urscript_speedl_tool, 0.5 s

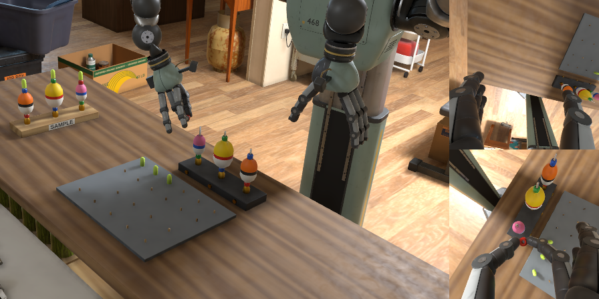R -52 663 1453, 48 87 -10, -21 0 -98, 10, tips 0 -16 145, 23 89 139, 0 12 147, -23 89 139. L 249 498 1085, 0 100 0, -82 0 57, 126, tips 0 76 145, 23 -74 147, 0 -74 147, -23 -74 147. Base. Camera 844, 4 46 88, 100 -8 0

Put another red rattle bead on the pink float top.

speedl(in_tool([0.026, -0.028, 0.015, 0.00, 0.00, 0.00]), a=5) # right
rq_move(255) # right
set_thumb([0.000, -0.003, 0.002]) # right
set_index([0.000, 0.003, -0.002]) # right
set_middle([0.000, 0.000, 0.000]) # right
set_ring([0.000, 0.002, -0.003]) # right
speedl(in_tool([0.000, 0.000, 0.000, 0.00, 0.00, 0.00]), a=5) # left
rq_move(0) # left
set_thumb([0.000, 0.000, 0.000]) # left
set_index([0.000, 0.000, 0.000]) # left
set_middle([0.000, 0.000, 0.000]) # left
set_ring([0.000, 0.000, 0.000]) # left
set_base([0.000, 0.000, 0.000])
